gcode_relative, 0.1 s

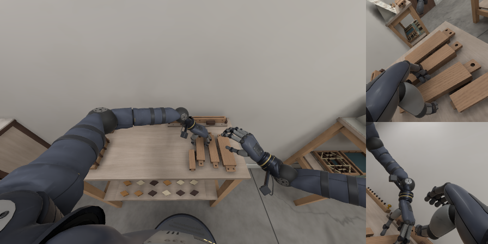R 463 -106 170, 47 73 -50, 27 42 87, 57, tips 15 11 125, 21 83 126, 4 83 125, -12 84 122, -28 86 109. L 524 3 25, -6 -1 -100, -16 99 0, 52, tips 15 -13 124, 24 -80 125, 6 -81 125, -10 -40 66, -22 -39 60. Base. Head 12 47. Camera 128 16 617, 67 14 -73, 21 -98 0

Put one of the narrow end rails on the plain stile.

T1 G91 G1 X0.0 Y0.0 Z0.0 A0.0 B0.0 C0.0 S57.6
T2 G91 G1 X-0.2 Y1.8 Z-0.7 A0.0 B0.0 C0.0 S52.0
